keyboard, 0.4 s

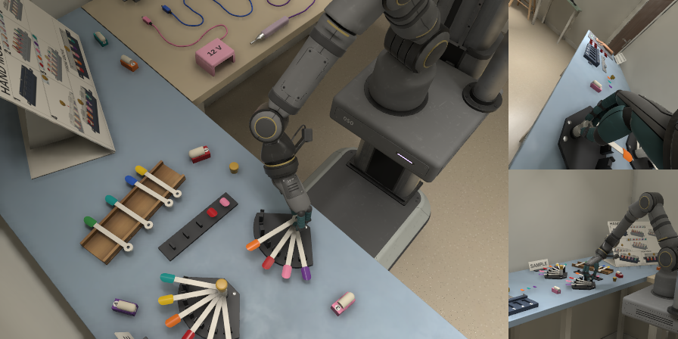R 98 862 434, 5 100 -5, 39 -6 -92, 11, tips 12 27 104, 17 50 105, 3 51 105. Base. Camera 1717, 1 84 54, 100 -1 0

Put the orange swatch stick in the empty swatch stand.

> f7 x11
